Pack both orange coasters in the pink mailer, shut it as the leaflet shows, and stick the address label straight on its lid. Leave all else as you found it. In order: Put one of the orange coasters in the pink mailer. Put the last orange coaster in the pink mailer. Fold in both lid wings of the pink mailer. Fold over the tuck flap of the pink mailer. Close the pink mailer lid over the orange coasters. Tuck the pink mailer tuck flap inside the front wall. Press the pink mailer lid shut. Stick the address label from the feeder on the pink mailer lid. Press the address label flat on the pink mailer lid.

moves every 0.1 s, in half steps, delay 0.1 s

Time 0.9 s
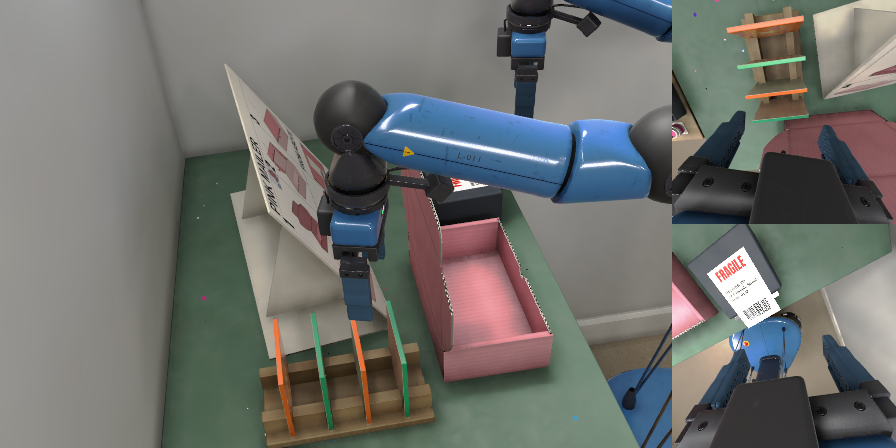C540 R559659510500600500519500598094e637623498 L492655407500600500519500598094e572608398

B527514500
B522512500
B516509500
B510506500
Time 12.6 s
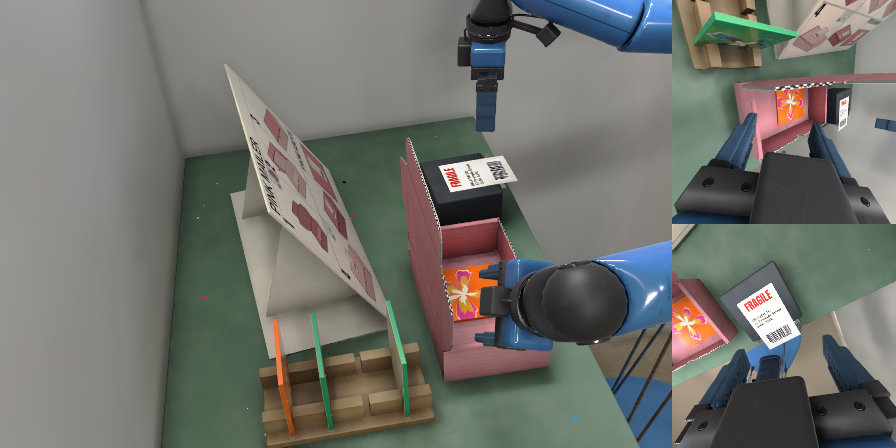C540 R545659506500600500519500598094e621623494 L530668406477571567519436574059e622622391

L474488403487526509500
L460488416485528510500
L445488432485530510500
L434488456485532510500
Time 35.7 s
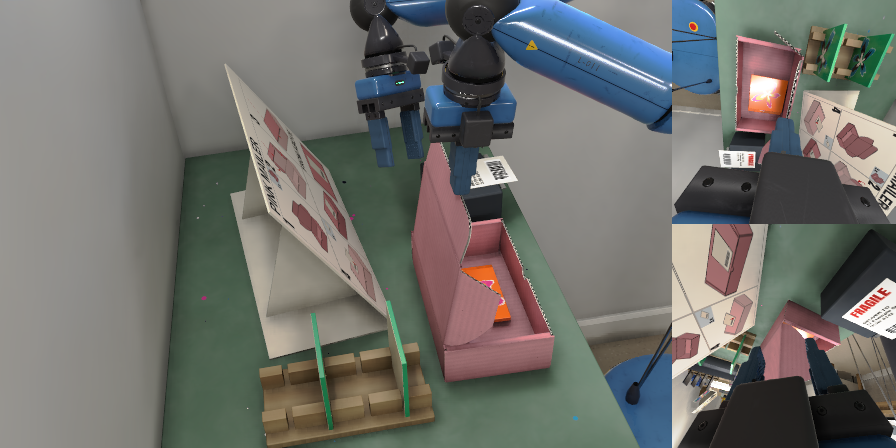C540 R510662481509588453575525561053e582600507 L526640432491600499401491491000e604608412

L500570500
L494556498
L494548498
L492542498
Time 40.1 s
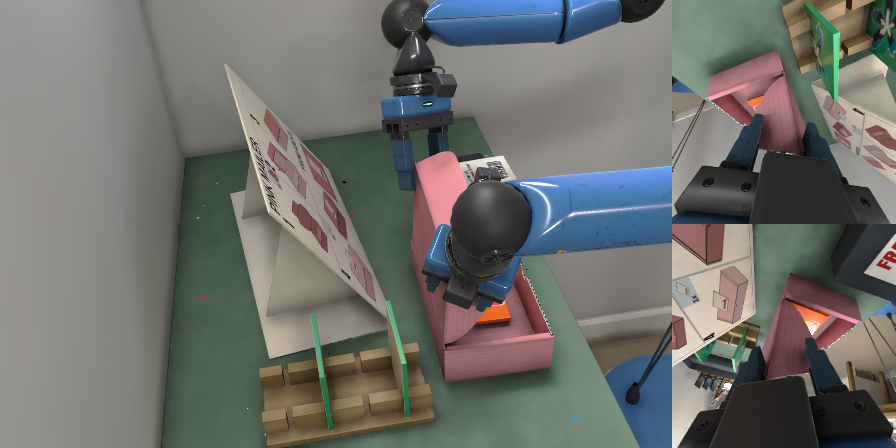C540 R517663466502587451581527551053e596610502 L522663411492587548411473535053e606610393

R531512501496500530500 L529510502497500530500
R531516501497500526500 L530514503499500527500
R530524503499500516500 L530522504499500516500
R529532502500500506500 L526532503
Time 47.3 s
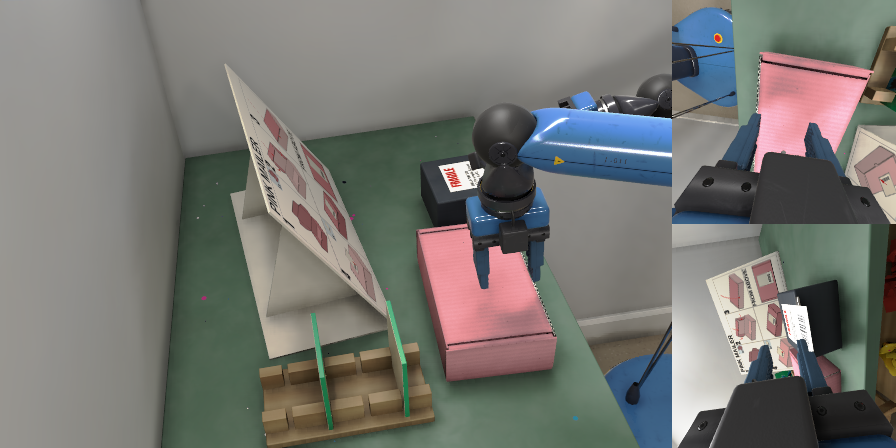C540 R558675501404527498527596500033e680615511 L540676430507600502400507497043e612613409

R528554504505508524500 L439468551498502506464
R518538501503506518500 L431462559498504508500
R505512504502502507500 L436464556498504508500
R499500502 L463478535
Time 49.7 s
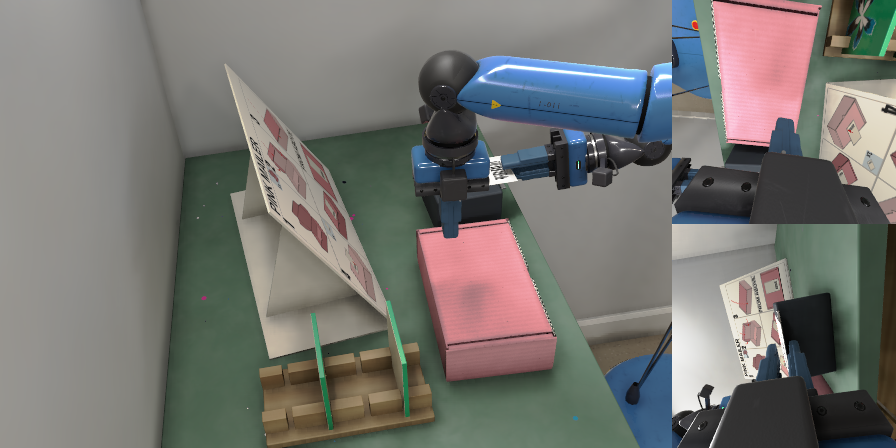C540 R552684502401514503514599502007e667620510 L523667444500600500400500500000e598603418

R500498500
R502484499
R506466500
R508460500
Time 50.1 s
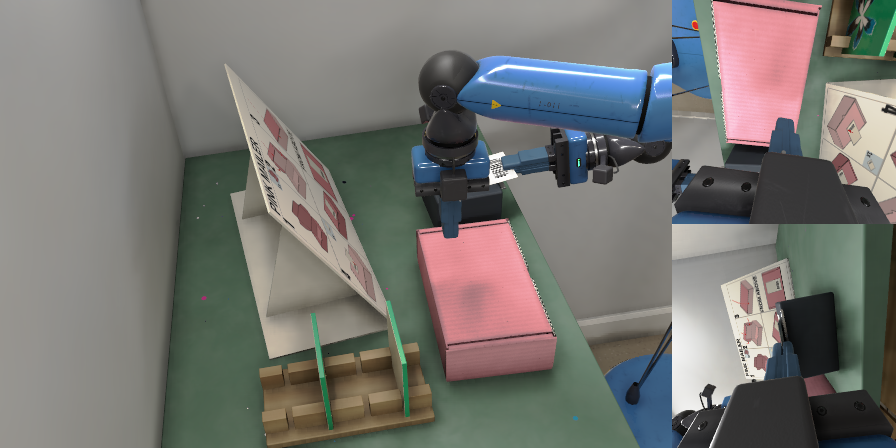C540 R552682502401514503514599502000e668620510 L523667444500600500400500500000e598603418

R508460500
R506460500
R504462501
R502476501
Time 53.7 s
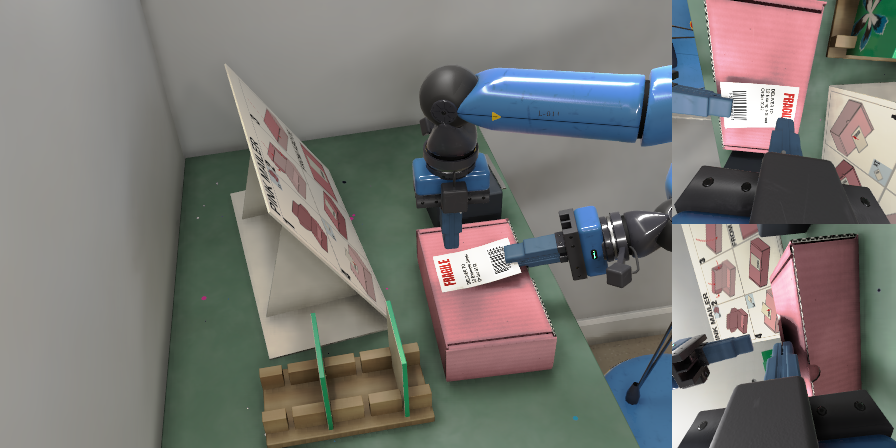C540 R543682445404525511525597502000e635622494 L524674444500600500400500500000e598602418

L502552501
R502498499 L502532501
R504498499501502498500 L502520501
R504498499501502498514 L500516500
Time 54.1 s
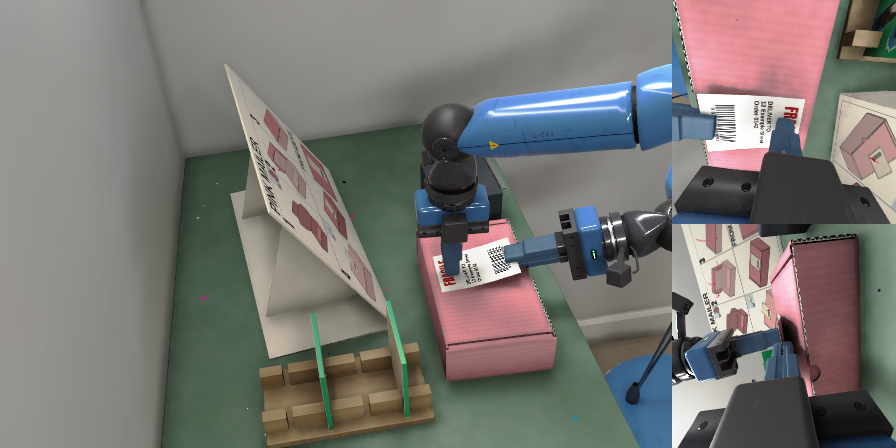C540 R543682445404525511526597502000e635622495 L524686444500600500400500500000e594599419

hold
hold
hold
hold
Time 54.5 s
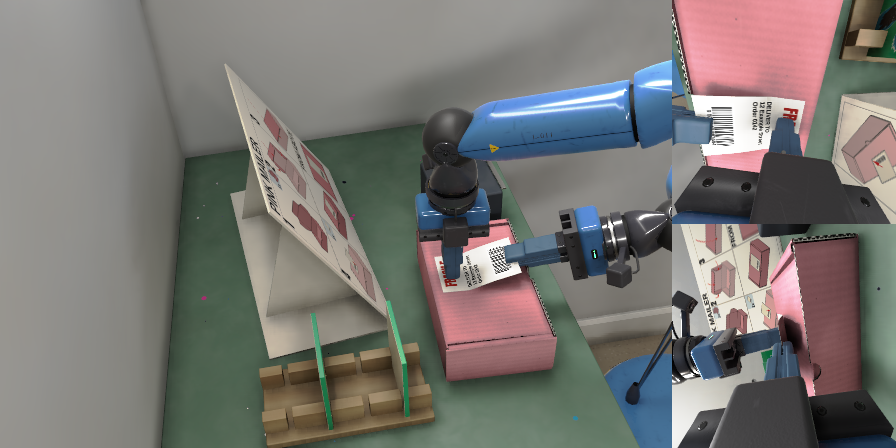C540 R543682445404526512526596502000e635622494 L524687444500600500400500500000e593598419

hold
R501500502500498500500
R516496511498488499500
R532492520494478500500
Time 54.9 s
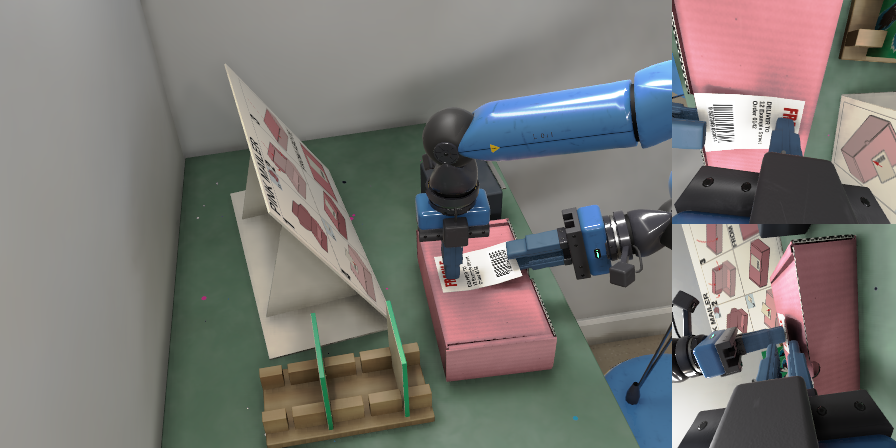C540 R544682445404526511526596502014e636622495 L524687444500600500400500500000e593598419

R538484536494478500500
R533478551496482501540 L504506499
R521472571498490501540 L512490501
R512464589498498499540 L527476501
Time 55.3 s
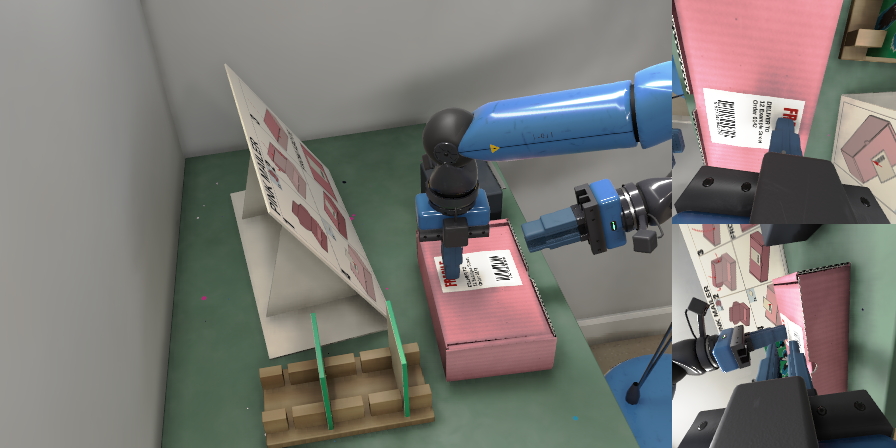C540 R552679453404526495526596502014e647623513 L524687444500600500400500500000e594598419

R508460596500500500540 L543486502
R507458598499500502540 L553510503
R505458599499500502540 L537522500498500499500
R503462592501500502540 L513520499
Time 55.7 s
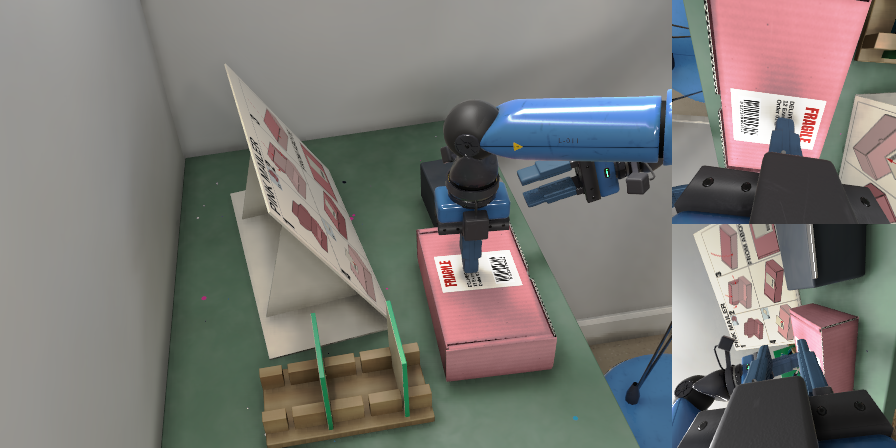C540 R554670473404527494527596501041e663619525 L532686445500600500400500500000e605607417

R500480556502502501540 L500512500
R497496518500502500500 L500506500
L510488501
L524474503
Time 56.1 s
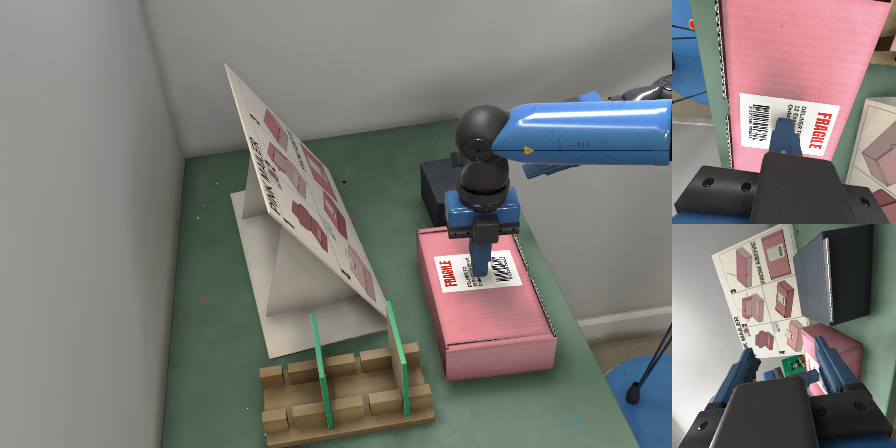C540 R555665486404526494526596502081e675615523 L534687444500600499400500500000e606608417

R500498500 L541486503
L551510502
L535522502
L512522501
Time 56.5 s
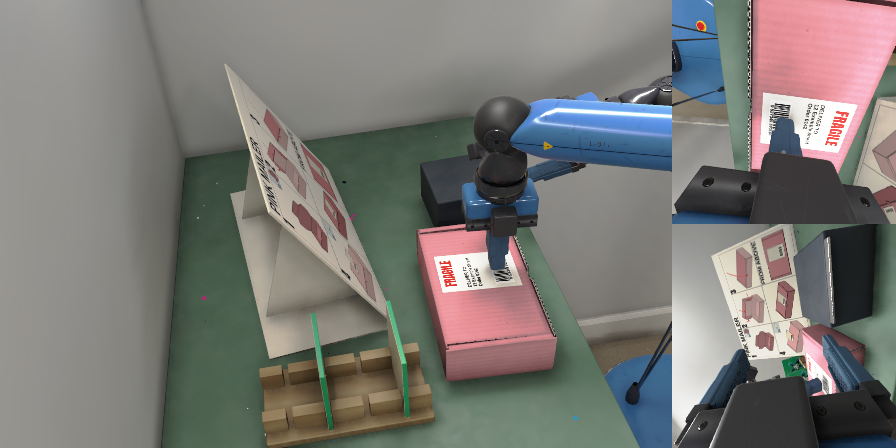C540 R554665486404526494526597502094e675616523 L543686445500600499400500500000e615614415

hold
L498508499
hold
hold
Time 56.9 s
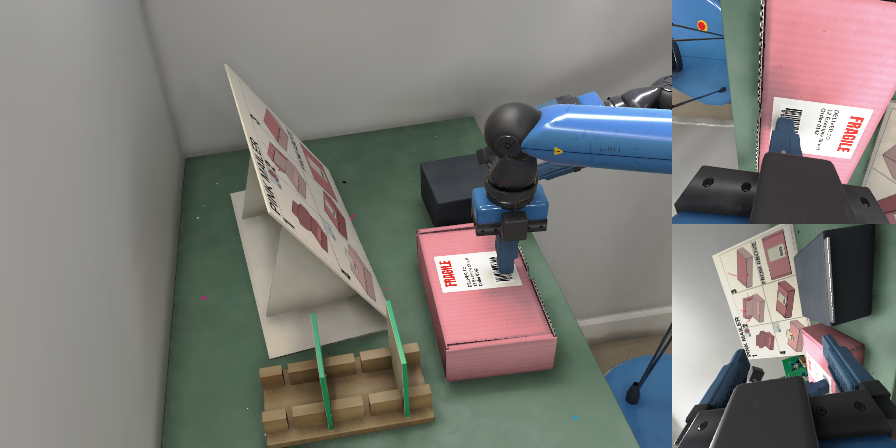C540 R555665486404526494526597502094e675616523 L544688445500600500400500500000e615613415

hold
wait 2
R496502501
hold
hold
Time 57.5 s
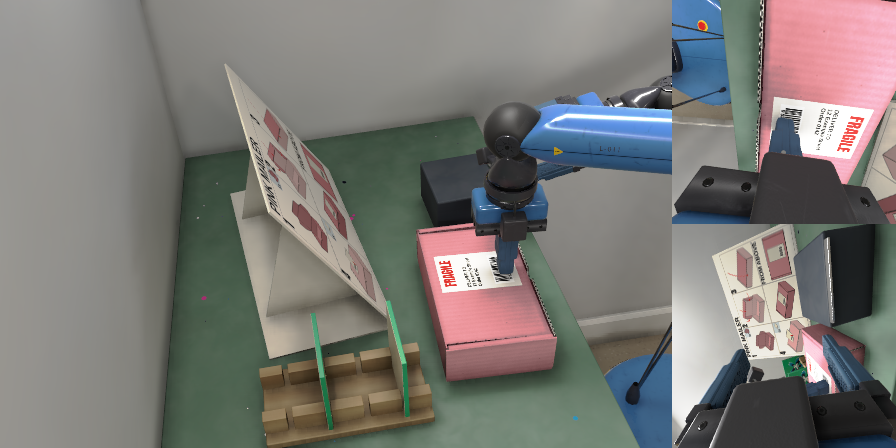C540 R554665486404526494526597502094e675616522 L543688445500600500400500500000e615613415

R498500499
hold
L499492498
L499462496500500500500
L504438485502500507540
L517436463506500516540
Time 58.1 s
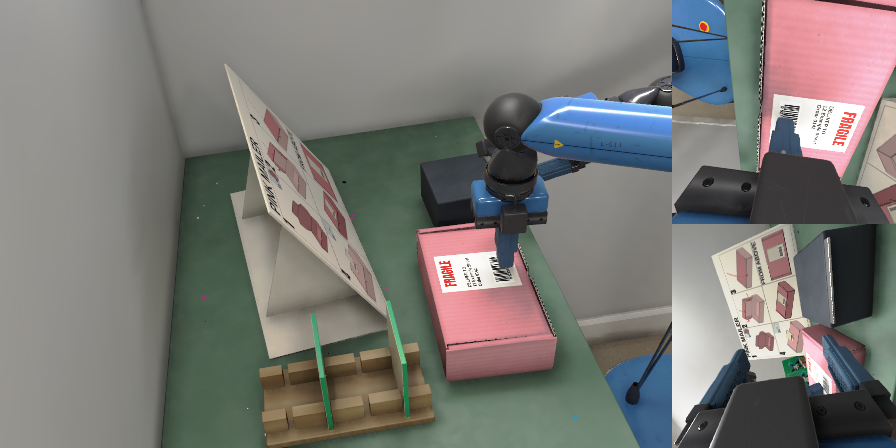C540 R554666486404526494526596502094e675616522 L543682445499600500400499500000e616614414

L527442443508498523540
L531446430509498526540
L530450423511498528540
L530452423510498530540
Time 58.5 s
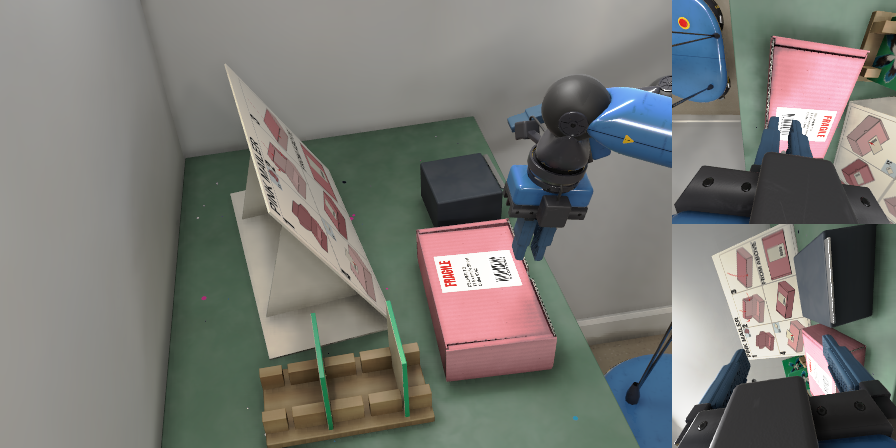C540 R554665486404526494526597502094e675616522 L549669432481598507402482498022e632621405

L523464442508498523540
L510482472503500511540
L502496494499500502536
hold
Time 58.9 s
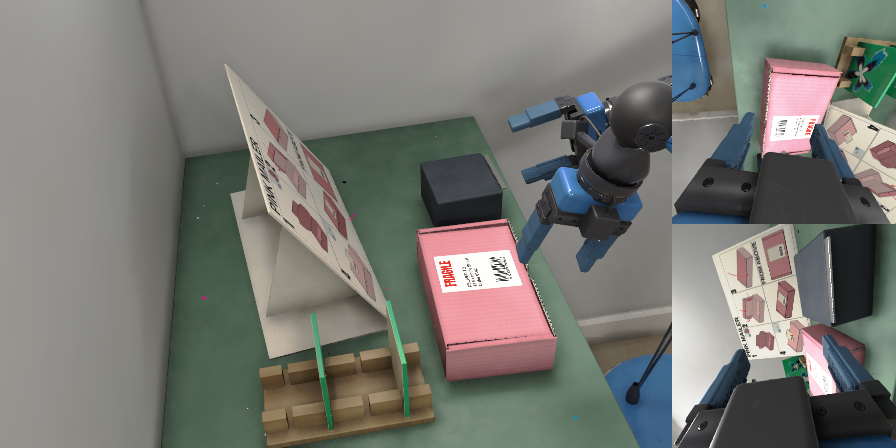C540 R554665486404526494526597502094e675616522 L553663422468594511405469496086e648623399

hold
hold
hold
hold
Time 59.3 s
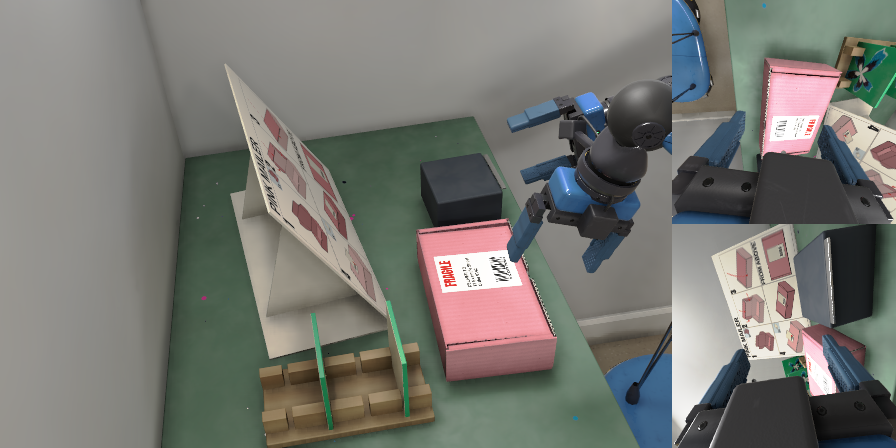C540 R554665486404526494526597502094e675616522 L552663422469594511405469496094e647623400

hold
hold
hold
hold
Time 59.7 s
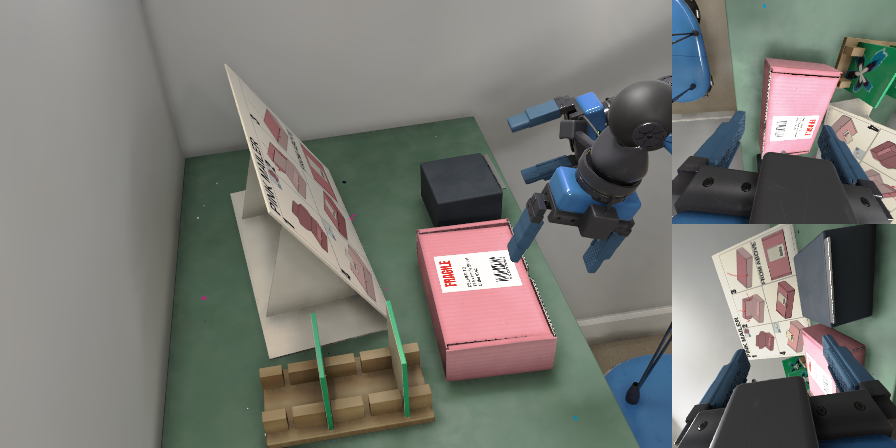C540 R554665486404526494526597502094e675616522 L553663422469594511405469496094e648623400

hold
hold
hold
hold
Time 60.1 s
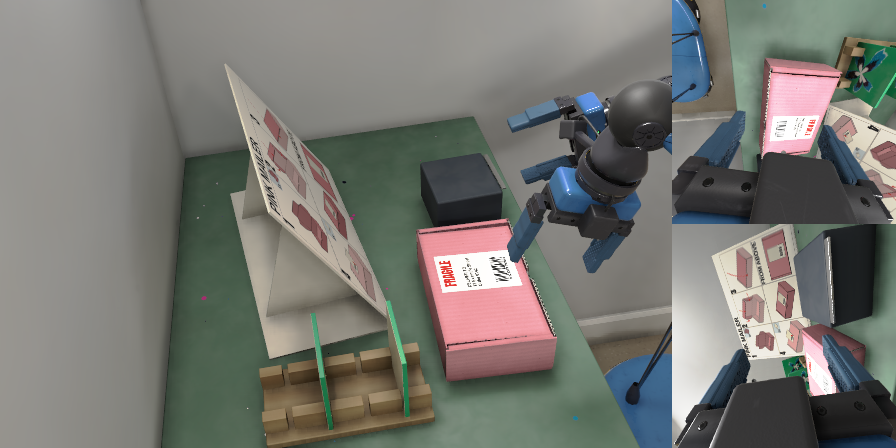C540 R554665486404526494526597502094e675616522 L553663422469594511405469496094e647623400

done
